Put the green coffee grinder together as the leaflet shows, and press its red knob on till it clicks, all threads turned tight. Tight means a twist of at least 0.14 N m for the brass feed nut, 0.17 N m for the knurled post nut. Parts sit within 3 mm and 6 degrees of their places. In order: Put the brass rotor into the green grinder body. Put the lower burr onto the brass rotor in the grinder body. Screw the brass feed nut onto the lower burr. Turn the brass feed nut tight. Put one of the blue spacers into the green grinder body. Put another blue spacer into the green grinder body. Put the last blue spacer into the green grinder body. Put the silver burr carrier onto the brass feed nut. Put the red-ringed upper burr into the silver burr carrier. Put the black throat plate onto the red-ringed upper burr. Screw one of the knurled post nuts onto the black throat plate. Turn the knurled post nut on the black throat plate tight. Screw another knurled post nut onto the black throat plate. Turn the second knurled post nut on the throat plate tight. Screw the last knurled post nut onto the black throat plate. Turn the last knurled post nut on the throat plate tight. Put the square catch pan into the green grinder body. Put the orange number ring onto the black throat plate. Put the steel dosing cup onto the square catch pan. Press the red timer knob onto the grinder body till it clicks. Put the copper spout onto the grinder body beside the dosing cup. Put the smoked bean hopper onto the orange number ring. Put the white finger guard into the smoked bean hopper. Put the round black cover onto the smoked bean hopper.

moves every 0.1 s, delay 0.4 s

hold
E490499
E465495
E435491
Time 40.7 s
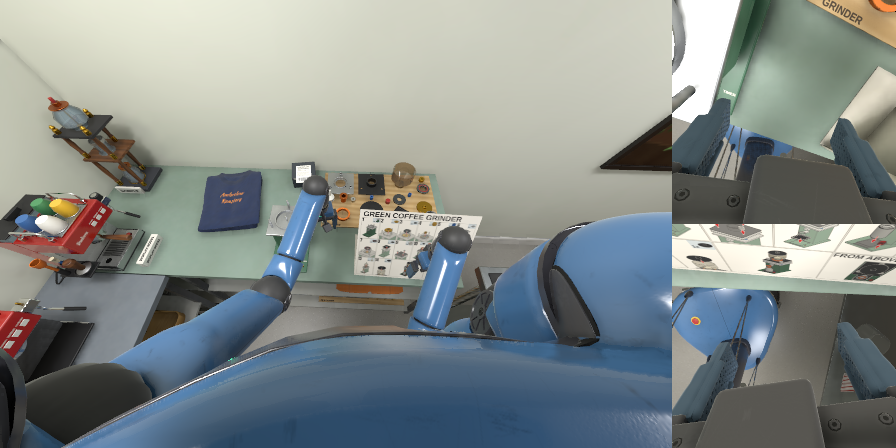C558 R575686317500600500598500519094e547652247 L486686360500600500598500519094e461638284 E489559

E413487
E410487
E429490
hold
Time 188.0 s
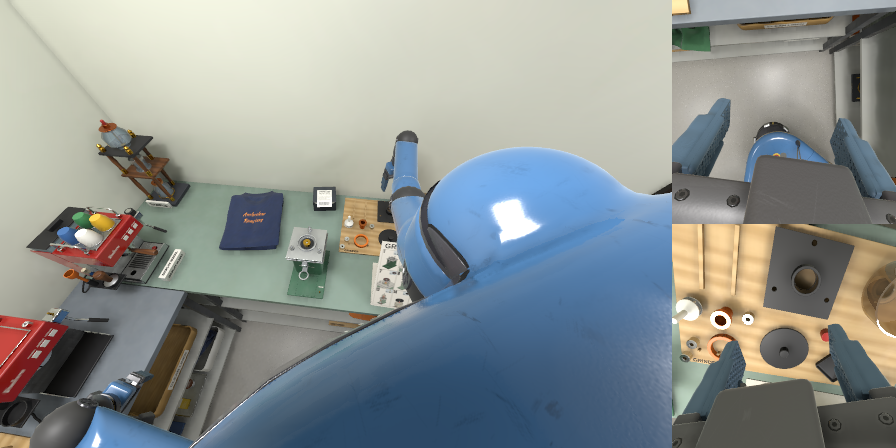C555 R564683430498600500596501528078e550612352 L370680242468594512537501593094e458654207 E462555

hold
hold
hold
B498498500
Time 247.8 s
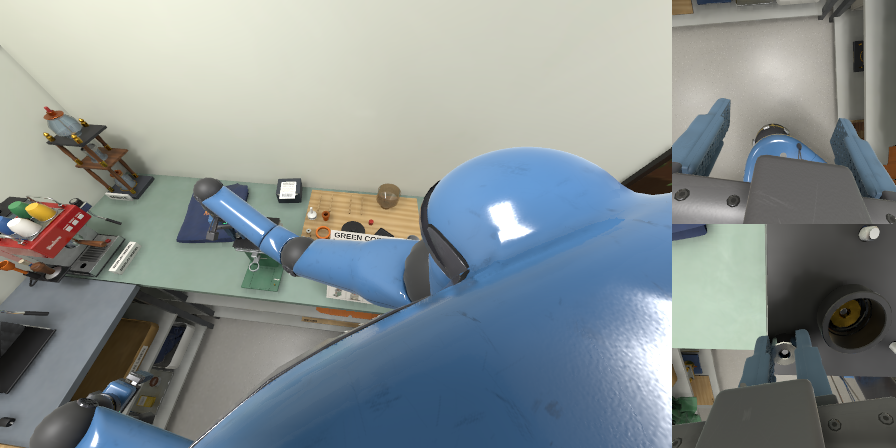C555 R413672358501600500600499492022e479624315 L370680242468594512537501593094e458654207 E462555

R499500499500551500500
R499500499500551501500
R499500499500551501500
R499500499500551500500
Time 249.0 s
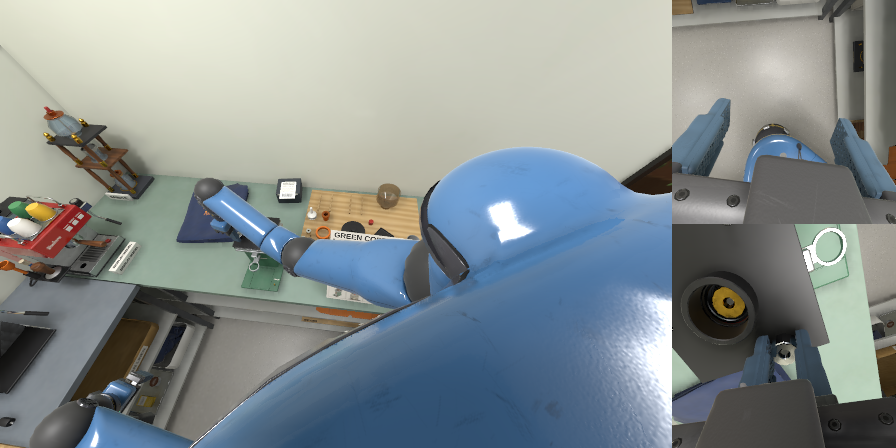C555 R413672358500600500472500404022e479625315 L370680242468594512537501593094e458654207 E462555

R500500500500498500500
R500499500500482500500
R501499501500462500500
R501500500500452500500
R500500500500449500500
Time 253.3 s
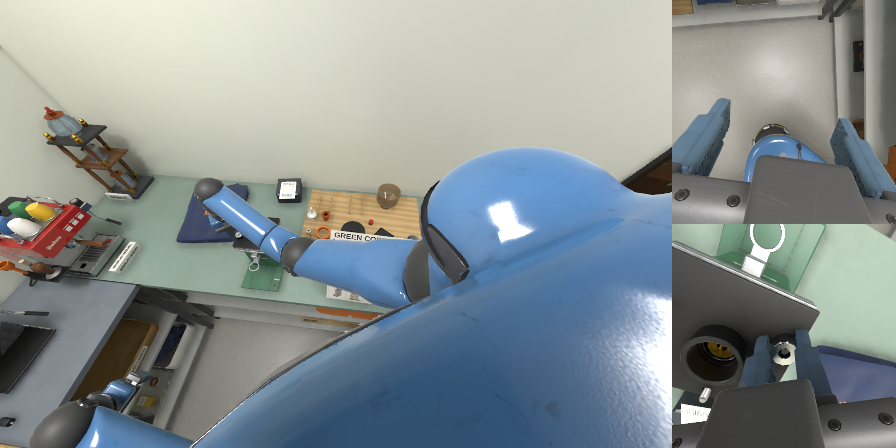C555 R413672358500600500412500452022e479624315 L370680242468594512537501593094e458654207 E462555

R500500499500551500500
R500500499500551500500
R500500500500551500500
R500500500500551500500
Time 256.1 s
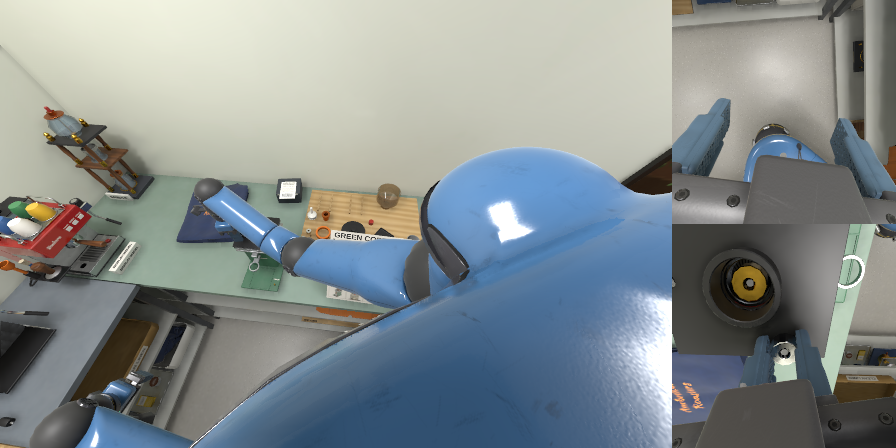C555 R413673358500600500492500400022e479624314 L370680242468594512537501593094e458654207 E462555

R500500499500500500510
R500500499500500500509
hold
hold
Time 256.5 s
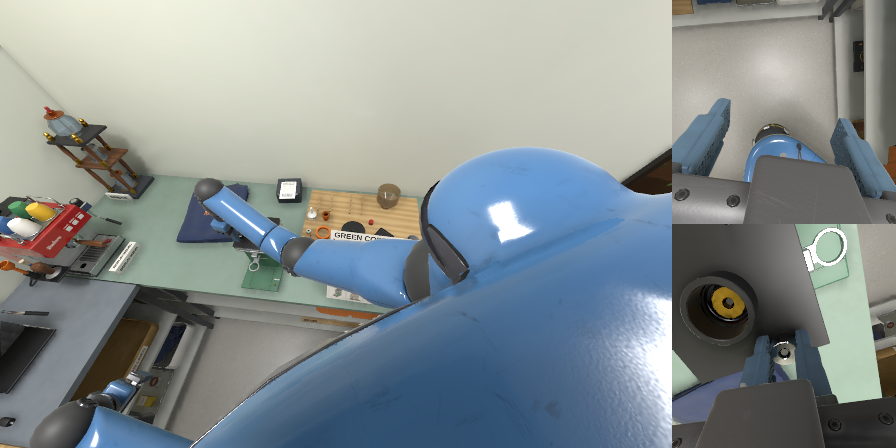C555 R413673358500600500471500404022e479624314 L370680242468594512537501593094e458654207 E462555

hold
hold
R500499501500491500500
R500499501500471500500
R500500500500456500500
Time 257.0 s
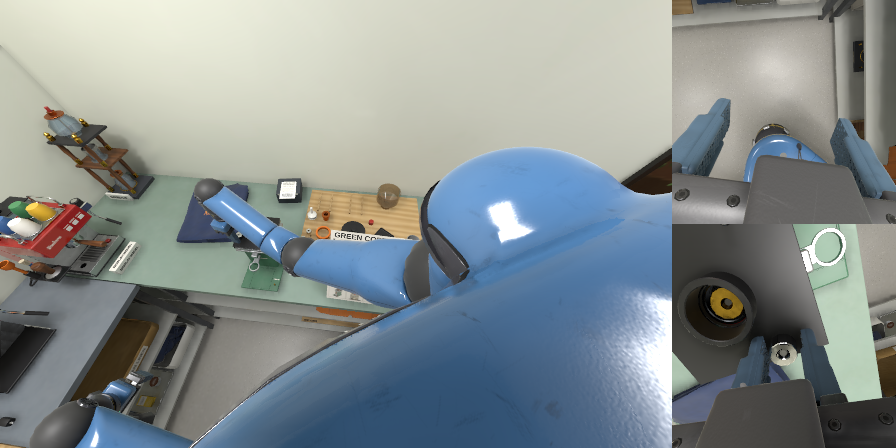C555 R413673358500600500471500404031e479624315 L371680242468594512537501593094e458654208 E462555

R500500500500450500500
R500500500500449500500
R500499500500449500500
R500499500500449500500
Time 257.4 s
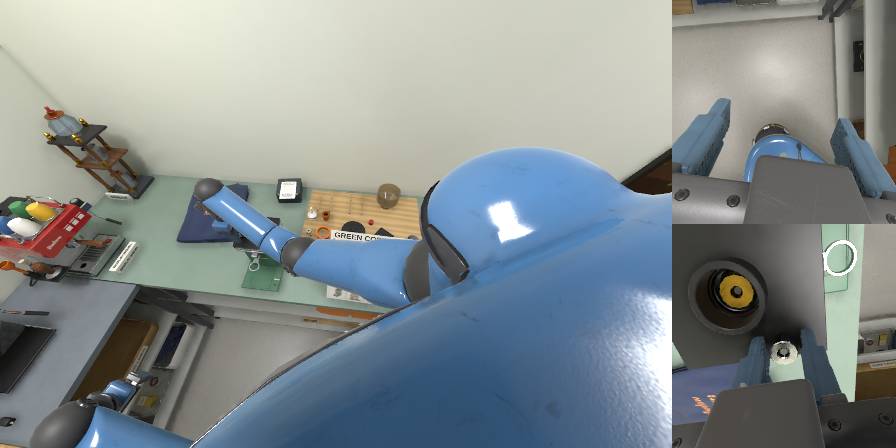C555 R413673358500600500510500400031e479624315 L370680242468594512537501593094e458654207 E462555

R500500500500449500500
R500500500500449500500
R501500499500449500500
R501499500500449500500
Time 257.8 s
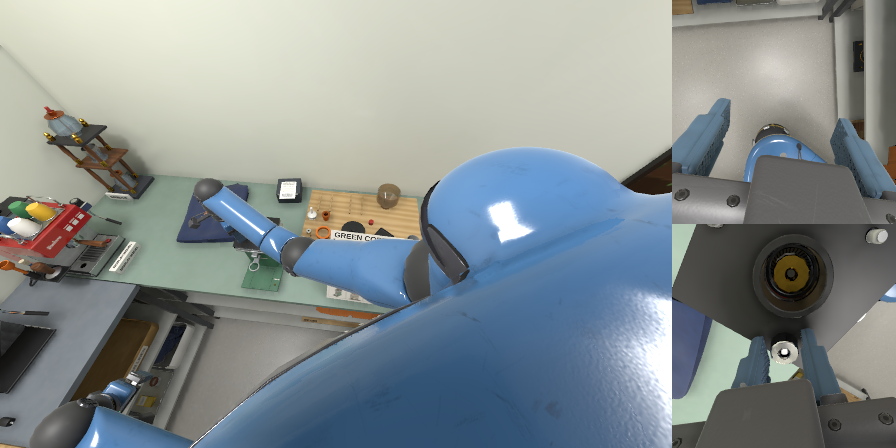C555 R413673358500600500578500437031e479624315 L370680242468594512537501593094e458654208 E462555

R500500500500449500500
R500500500500449500500
R500500500500449500500
R500499500500449500500
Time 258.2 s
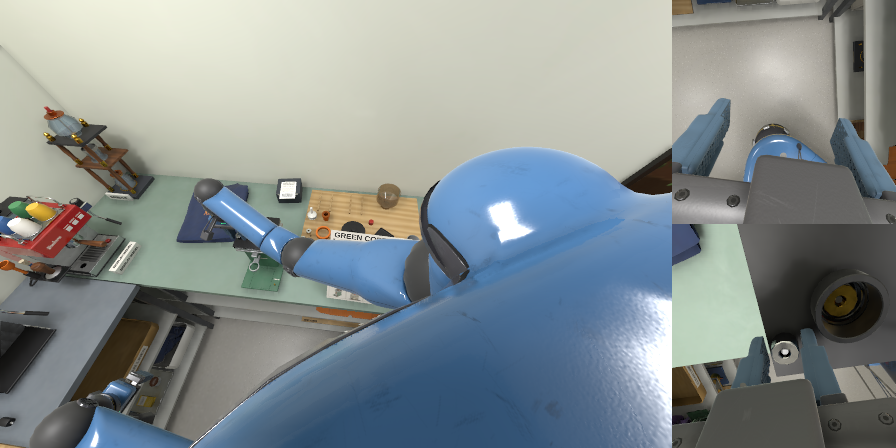C555 R413673358500600500599500510031e479625314 L370680242468594512537501593094e458654207 E462555

R500499500500450500500
R500500500500449500500
R500500500501449500500
R500500500501449500500
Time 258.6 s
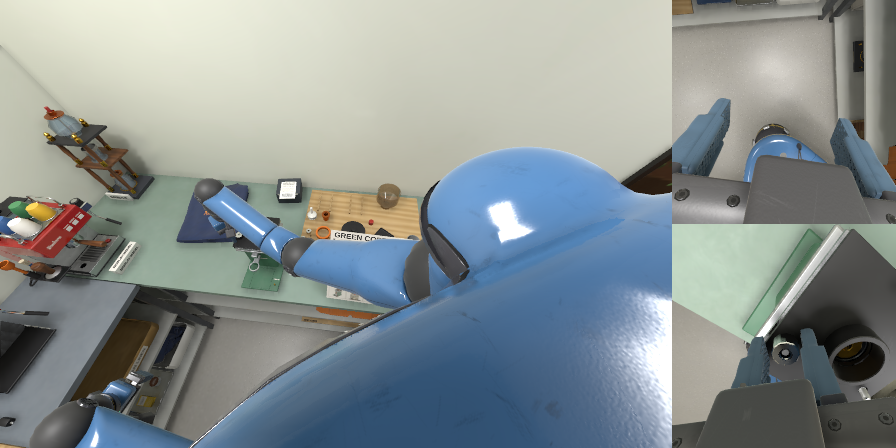C555 R413673358500600500563500578031e479624315 L370680242468594512537501593094e458654207 E462555

R501500499500449499500
R501499499500449499500
R500499500500449500500
R500500500500449500500
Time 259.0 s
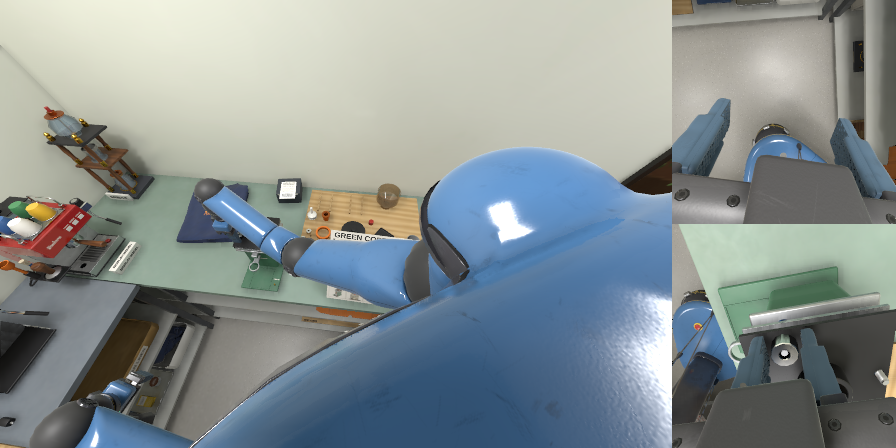C555 R413673358500600500490500599031e479625314 L370680242468594512537501593094e458654207 E462555

R500500500500449500500
R500500500500449500500
R500500500500449500500
R500499500500449500500
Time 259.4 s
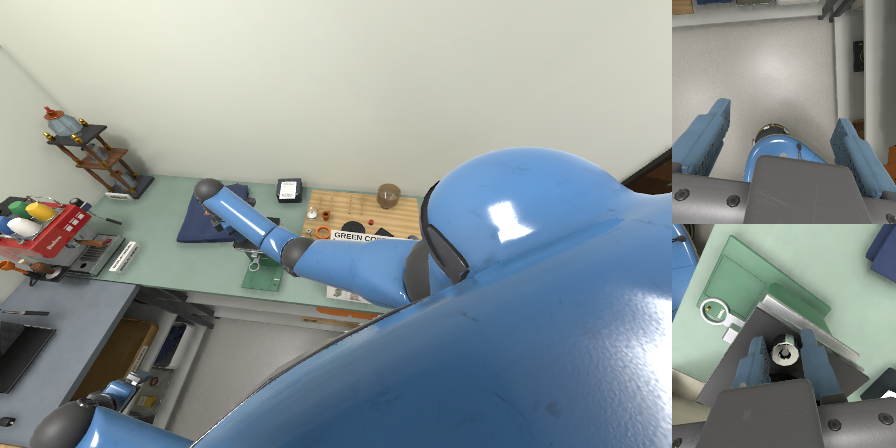C555 R413673358500600500423500563031e479624315 L370680242468594512537501593094e458654207 E462555

R500499500500449500500
R500500500500457500500
R500500500500477500500
hold
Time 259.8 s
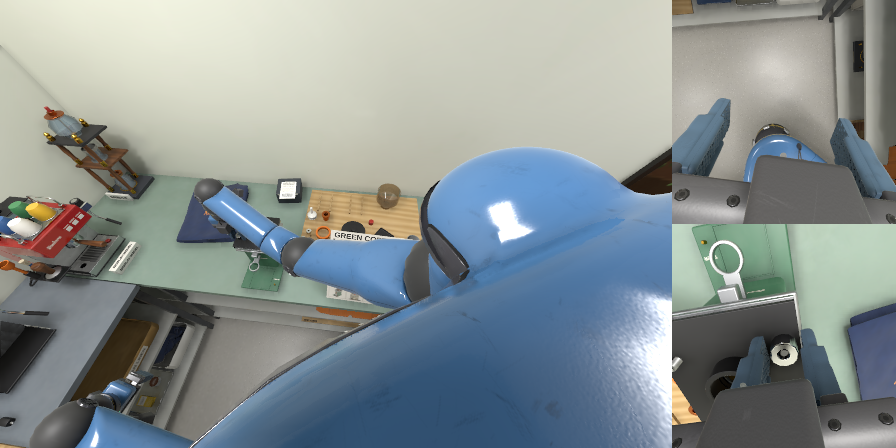C555 R413673358500600500401500490031e479624315 L370680242468594512537501593094e458654207 E462555

hold
R501500499500500501482
hold
R500500500
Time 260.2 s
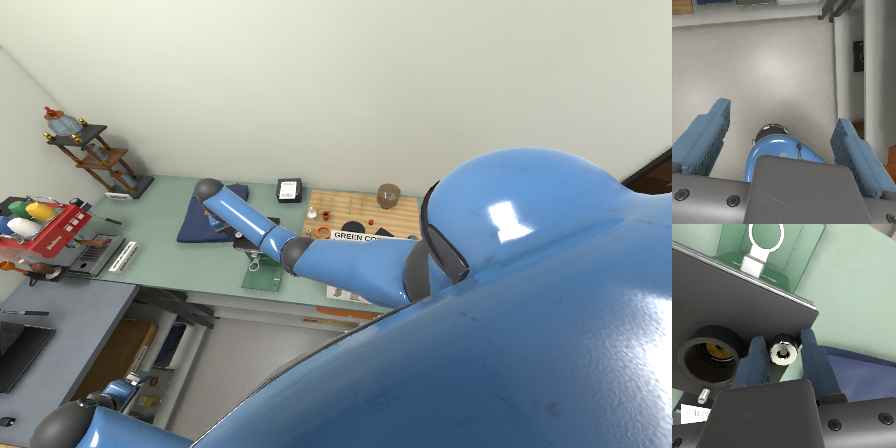C555 R413673358500600500412500452031e479624315 L370680242468594512537501593094e458654207 E462555

hold
R499499500
hold
R499499500500509500500
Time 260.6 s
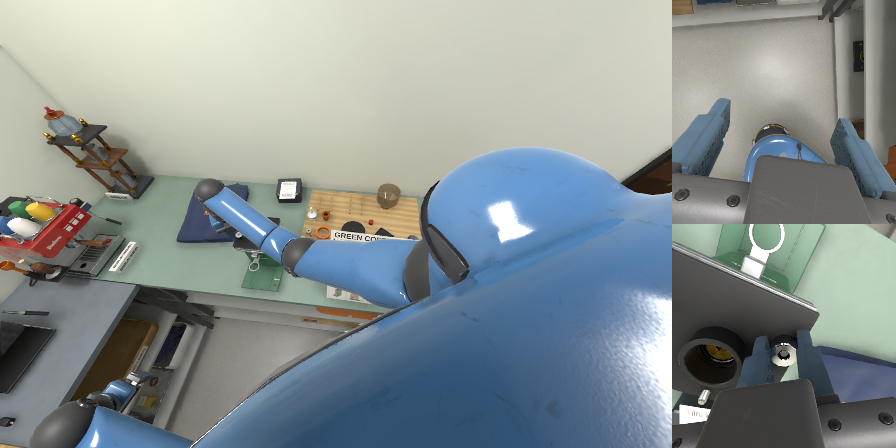C555 R413673358500600500412500452023e480625314 L370680242468594512537501593094e458654207 E462555

R499499500500529500500
R499499500500545500500
R499499500500551500500
R500499500500551500500
R500499500500551500500
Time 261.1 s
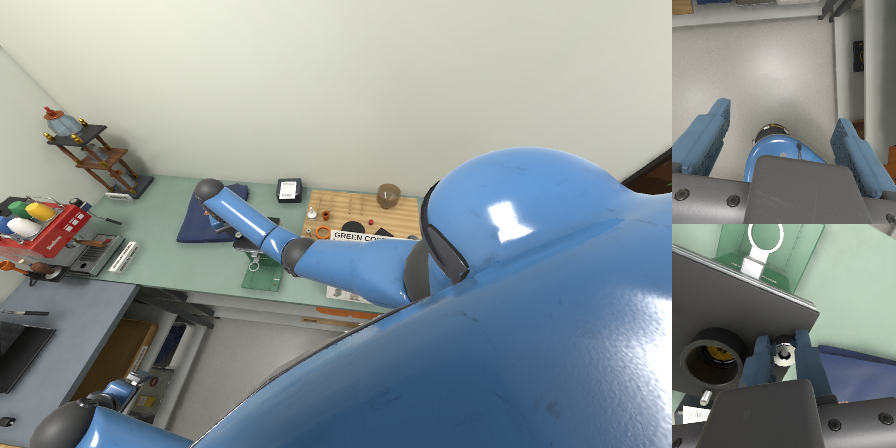C555 R413673358500600500407500462022e480625314 L370680242468594512537501593094e458654207 E462555

R500499500500552500500
R500499500500552500500
R500499500500551500500
R500499500500551500500
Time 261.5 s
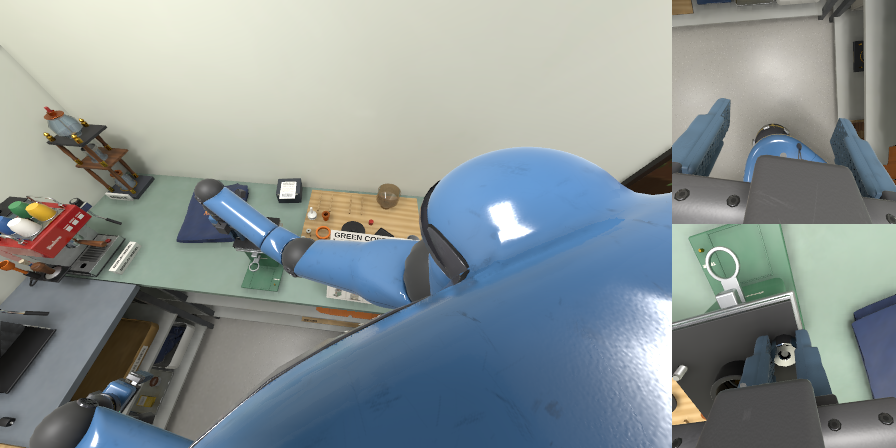C555 R413673358500600500407500537022e480625314 L370680242468594512537501593094e458654207 E462555

R500499500500551500500
R500499500500551500500
R500499499500551501500
R501499499500552501500
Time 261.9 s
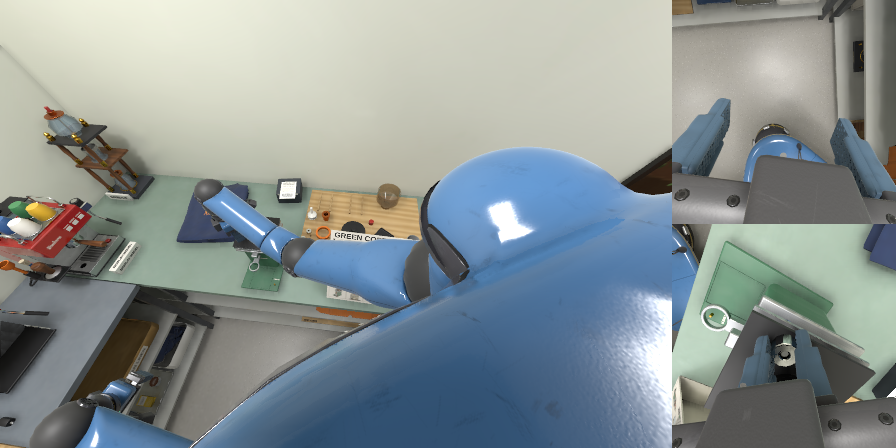C555 R413673358500600500461500592022e479625314 L370680242468594512537501593094e458654207 E462555

R501499499500552500500
R501499499500551500500
R500499499500551500500
R500499499500551500500
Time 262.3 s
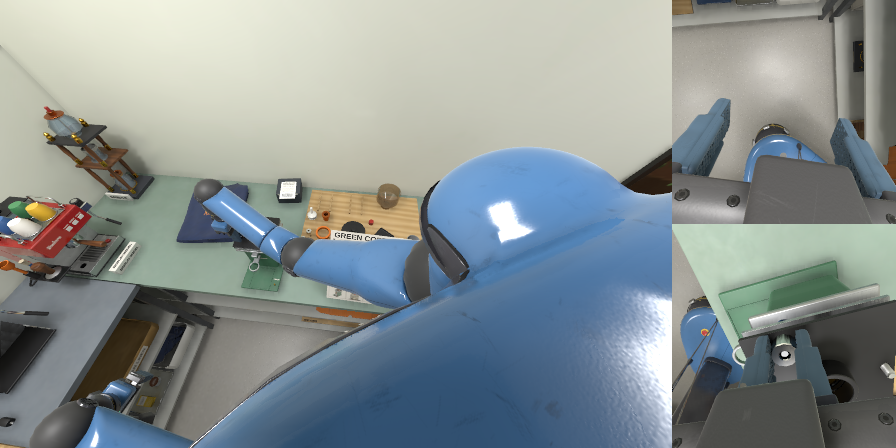C555 R413673358500600500538500593022e480625314 L371680242468594512537501593094e459654207 E462555

R500499499500552500500
R500499499500552500500
R500499498500551501500
R500499498500551501500
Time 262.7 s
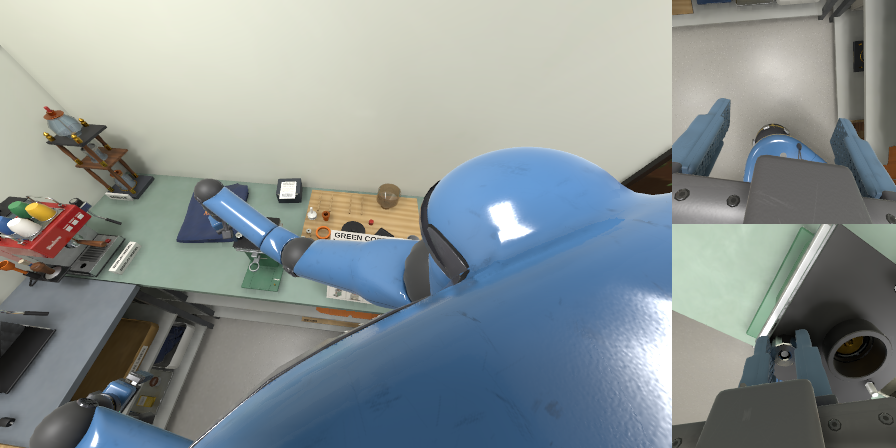C555 R413673358500600500592499538022e479624314 L370680242468594512537501593094e458654207 E462555

R500499498499551500500
R499499499499551500500
R499499499500549501500
R499500499500543500500
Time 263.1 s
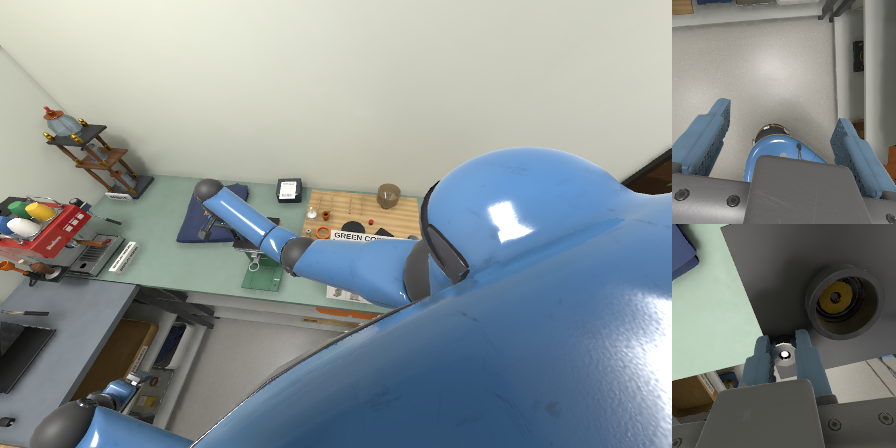C555 R414673358500600500592500461022e479625314 L371680242468594512537501593094e458654207 E462555

R500500499500533500500
R500500499500517500500
hold
hold
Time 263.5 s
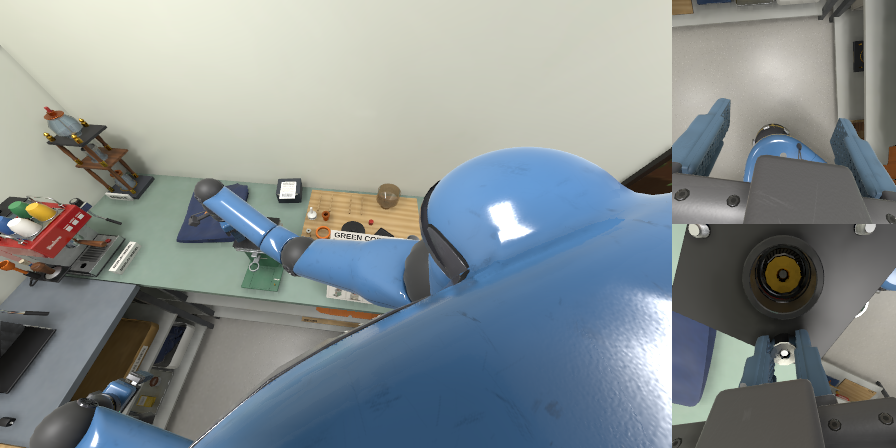C555 R413673358500600500541500409022e479624315 L370680242468594512537501593094e458654207 E462555

R500500499500515500500
R500500499500526500490
R500500499500519500500
hold
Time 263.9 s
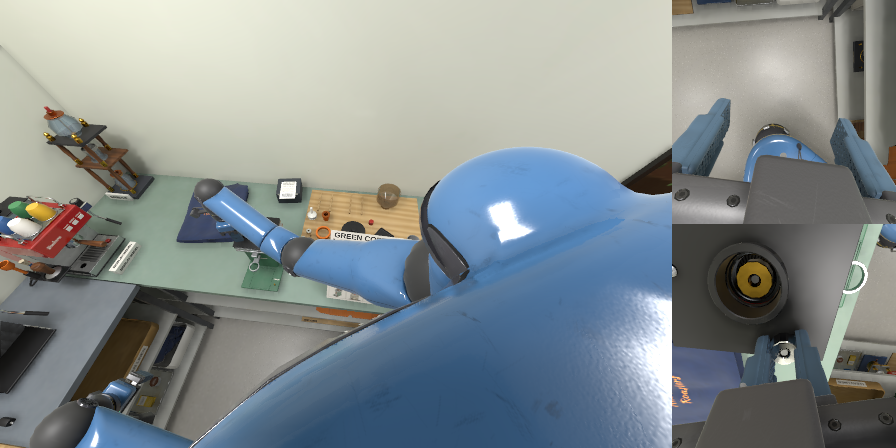C555 R413673358500600500521500402021e479624314 L370680242468594512537501593094e458654207 E462555

hold
hold
hold
hold
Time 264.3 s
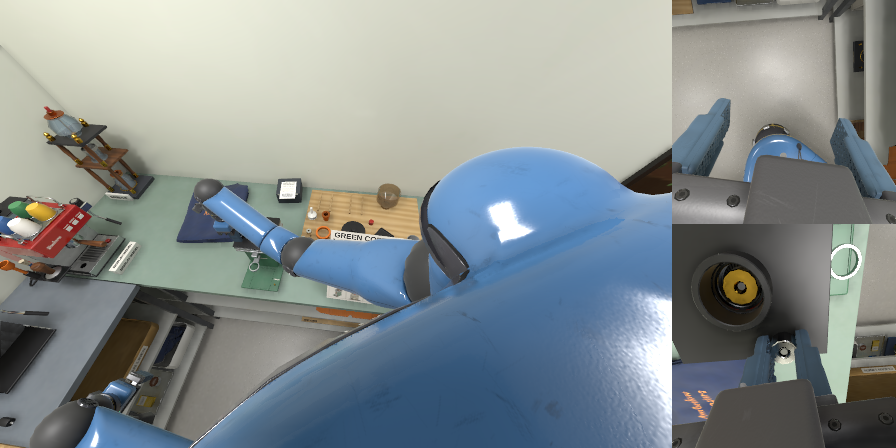C555 R413673358500600500497500400022e479624314 L371680242468594512537501593094e459654207 E462555

R501500499500502500511
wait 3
R501499500
hold
R500500501500489500500
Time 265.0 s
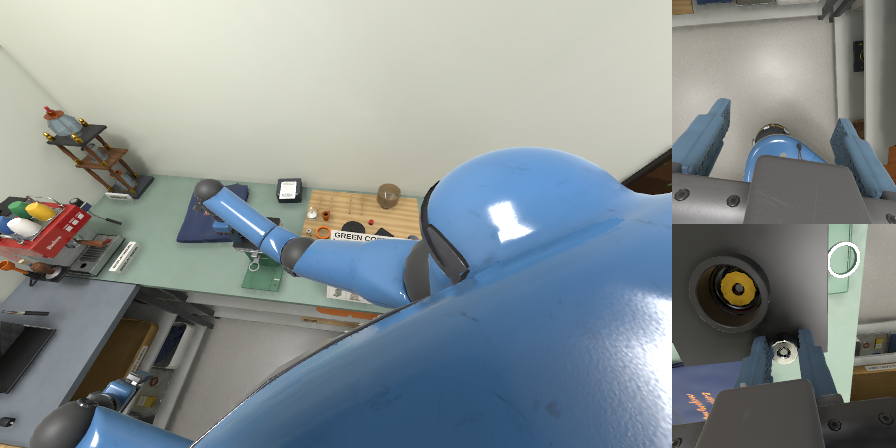C555 R413673358500600500495500400033e479624314 L370680242468594512537501593094e458654207 E462555

R500500500500471500500
R500499500500459500500
R500499500500455500500
R500500500500455500500
R501500500500455500500
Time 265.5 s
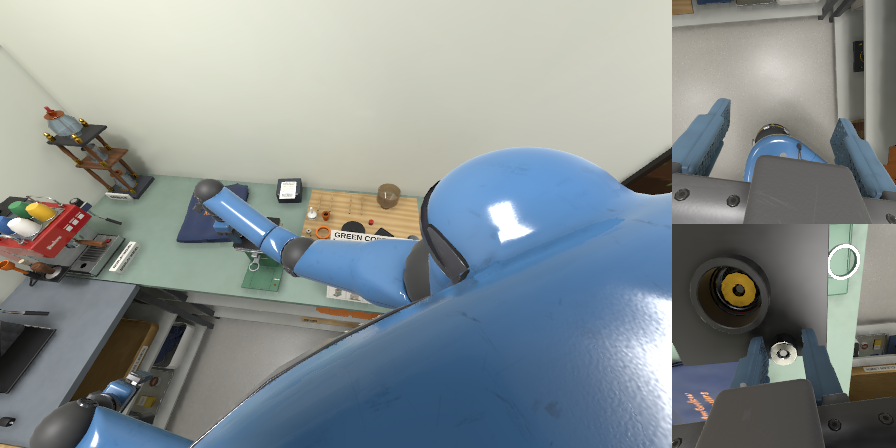C555 R413673358500600500508500400033e479625314 L370680242468594512537501593094e458654207 E462555

R501500500500455500500
R500500500500455500500
R500495499500465500500
R500486499500484500500
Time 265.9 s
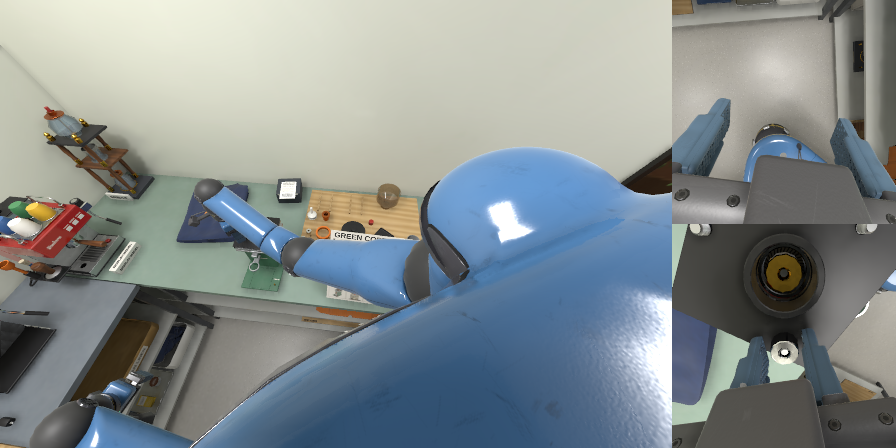C555 R413673358500600500569500428033e479625315 L370680242468594512537501593094e458654208 E462555

R502479501500494499500
R506473505499494498500
R514477514498491499500
R526489526498488499500
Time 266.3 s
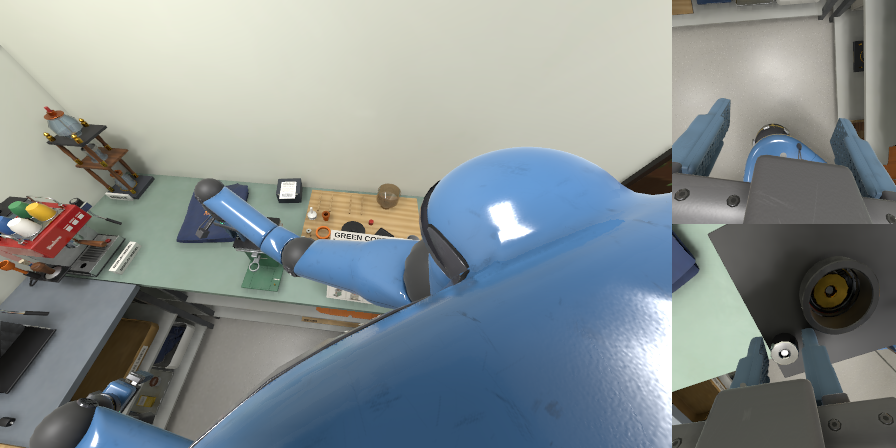C555 R414672358500600500597500477033e479624315 L370680242468594512537501593094e458654207 E462555

R535500533498487499507
R537506535498487500500
R538508534498487500500
R539508532498488499500
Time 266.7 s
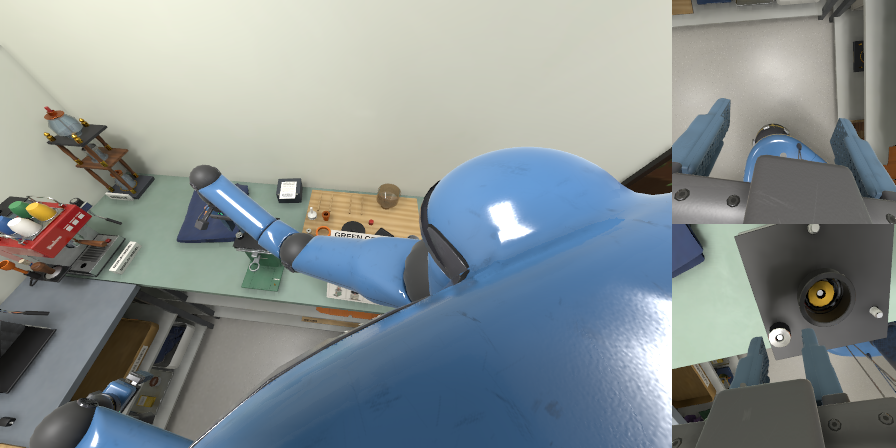C555 R418662363502600498599498489033e481623319 L371680243468594512537500593094e459654208 E462555

R539511530498488499500
R537517529498487499500
R534524526499486500500
R531531523500486501500
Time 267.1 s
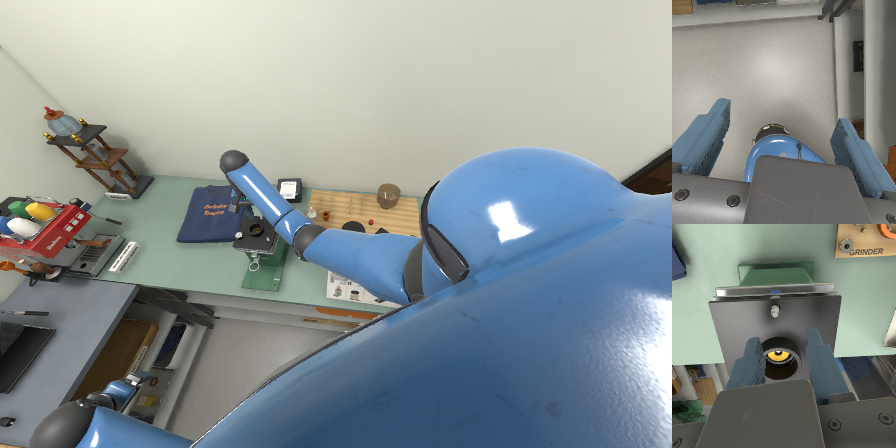C555 R434664378502600495600498509040e489624326 L370680242468594512537501593094e458654207 E462555

R527538519501487501500
R523541515502487501500
R520543512502487502500
R519545509502488502500
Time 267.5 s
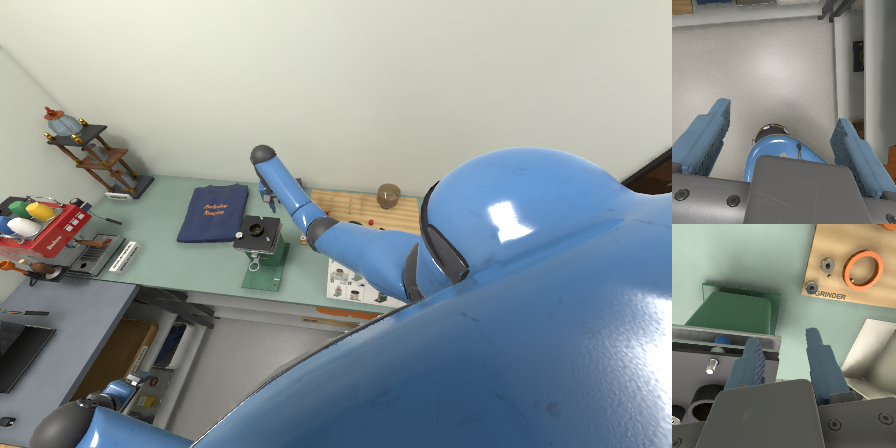C555 R450674390504600493596498529040e497625331 L370680242468594512537500593094e458654207 E462555

R516546506502489501500
R513546504502490501500
R509538502502492501500
R505524500501495501500
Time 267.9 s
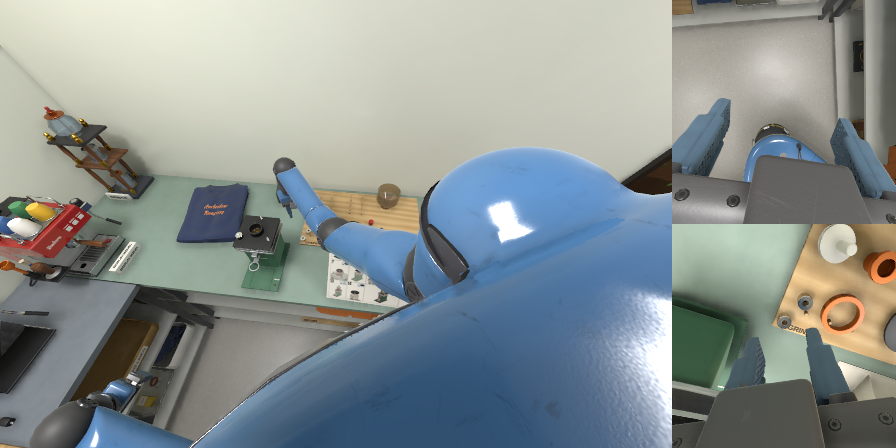C555 R461693397502600495588500548040e502628332 L370680242468594512537501593094e458654207 E462555

R502513500
R501505500
R500501500501500500500
hold
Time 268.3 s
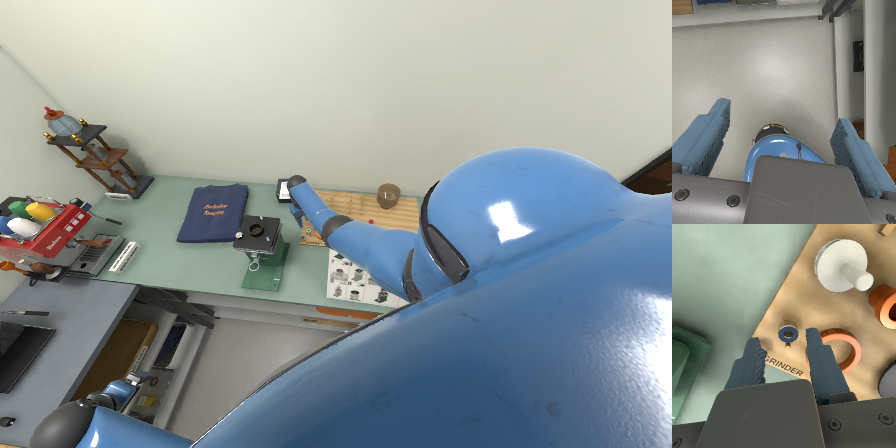C555 R466711398502600498580500559040e503626334 L370680242468594512537501593094e458654207 E462555

R500500499
hold
R500500500
hold
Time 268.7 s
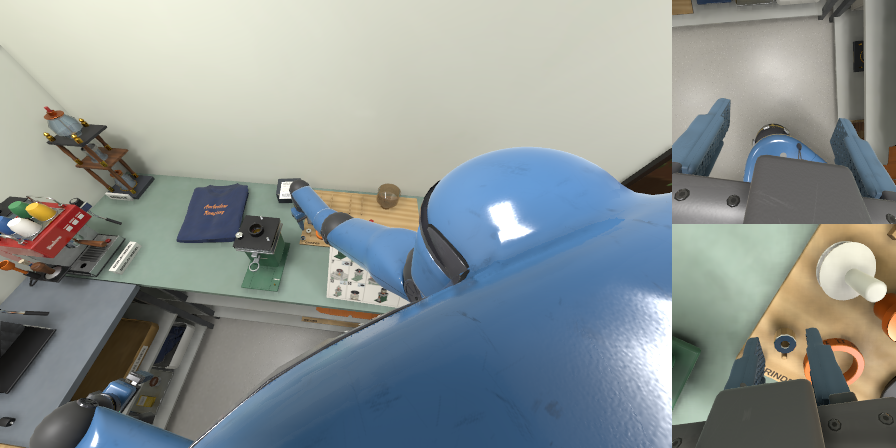C555 R466713398501600499580500560040e503626335 L370680242468594512537501593094e458654207 E462555

hold
R501506499500500501500
R501513498501500501500
R501515498
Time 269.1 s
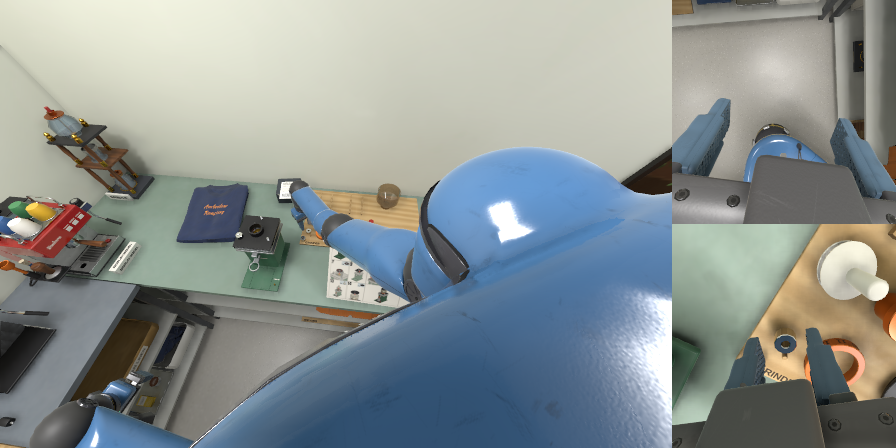C555 R466714398501600499580500560040e503626335 L370680242468594512537501593094e458654207 E462555

R501515498501500501500
R501512498
R501507498
R501503499
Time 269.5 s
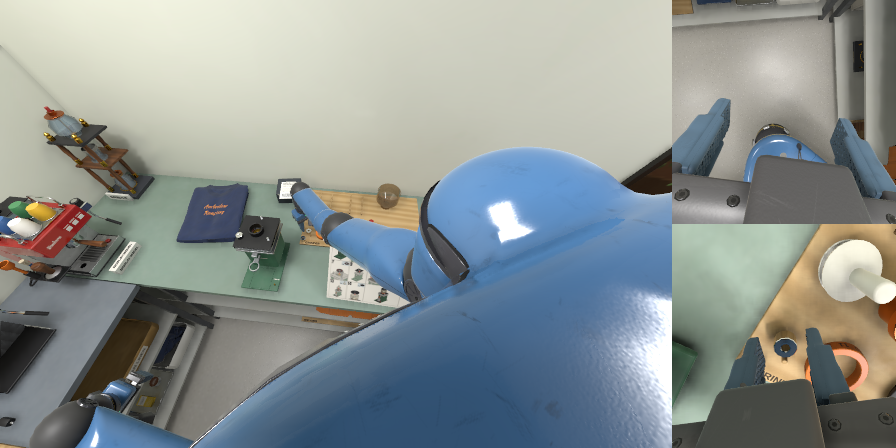C555 R466717398500600499580500560040e502625336 L370680242468594512537501593094e458654207 E462555

hold
R500499500
R500499500500500500474
hold
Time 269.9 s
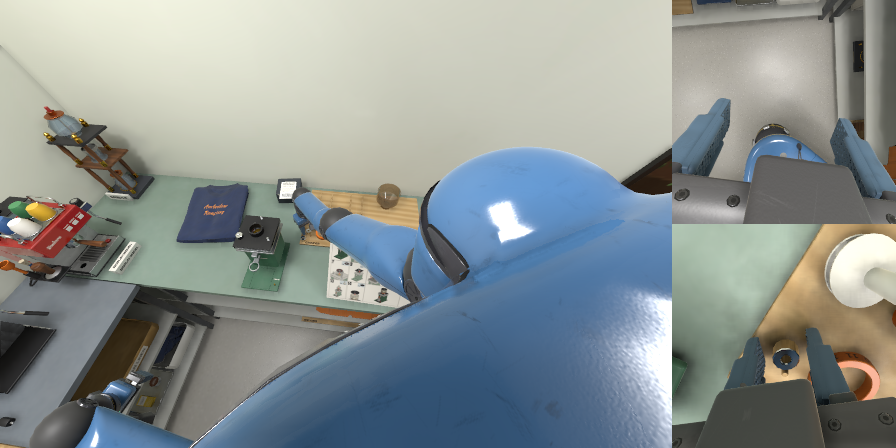C555 R467722397500600500580500560040e501623337 L371680242468594512537501593094e458654207 E462555

hold
hold
hold
hold
R500499500
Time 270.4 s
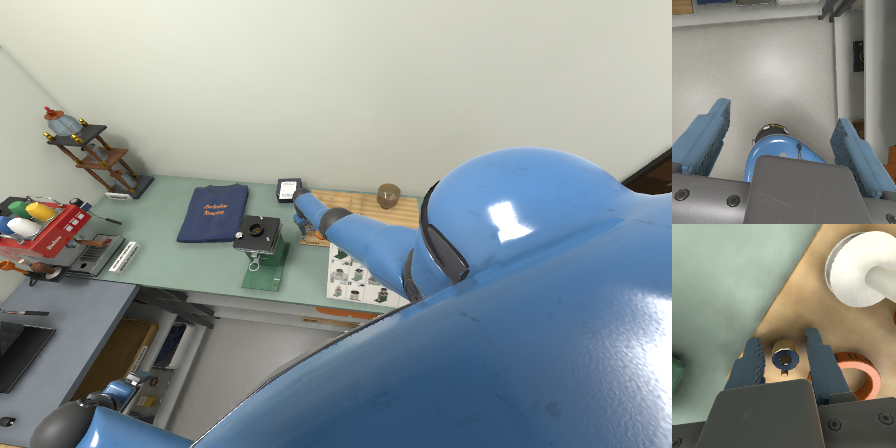C555 R467722397500600500580500560040e501623337 L370680242468594512537501593094e458654207 E462555

R499491502
R498483503500499500500
R497479503500494500490
R496478502500488499500
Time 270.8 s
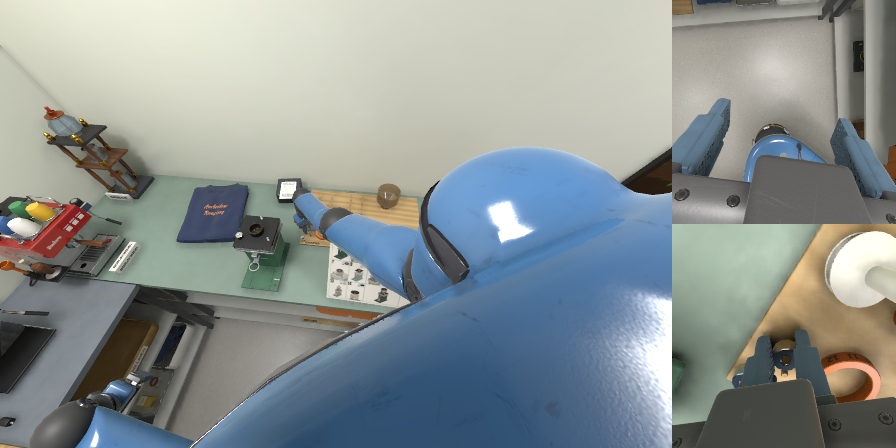C555 R467722397500600500580500560021e501623337 L370680242468594512537501593094e458654207 E462555

R494477502500485499500
R492477500500483500500
R490477498500482500500
R489476497500482500500
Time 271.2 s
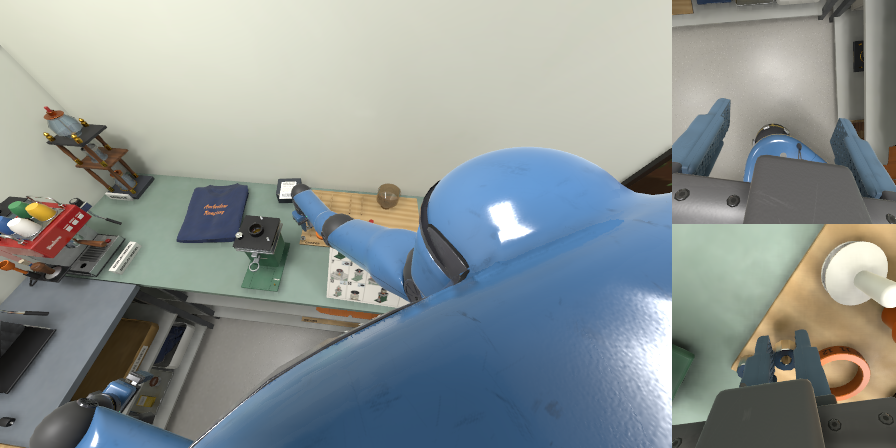C555 R466714398500600500576500565021e503627333 L370680242468594512537501593094e458654207 E462555

R488476497500482500500
R487477496499482500500
R487477496499483500500
R487477496500483500500
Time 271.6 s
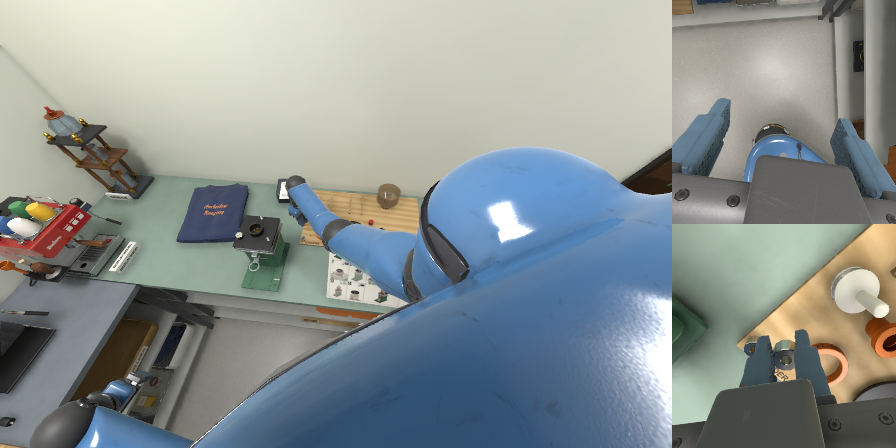C555 R462704398500600500556500583021e503629331 L370680242468594512537501593094e458654207 E462555

R486477495501482500500
R486477494500482500500
R486477494500482500500
R486477495500482500500
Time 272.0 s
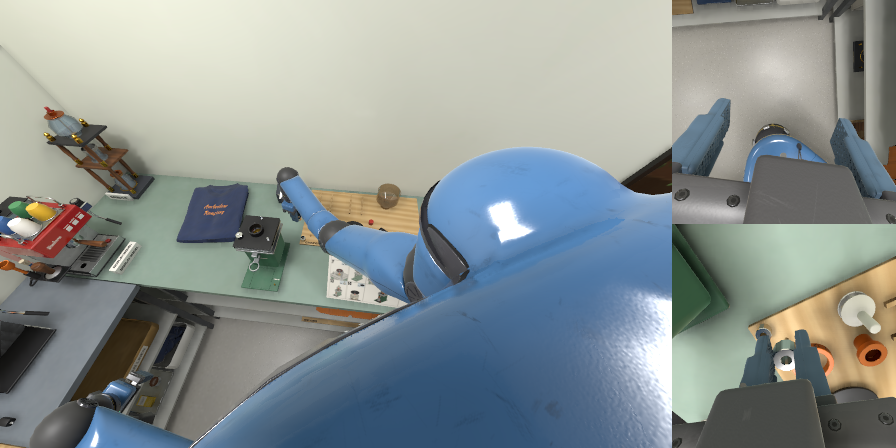C555 R456694397500600500531500595021e500628330 L370680242468594512537501593094e458654207 E462555

R486478494500482500500
R486479493500483500500
R487480492500483500500
R486480492500482500500
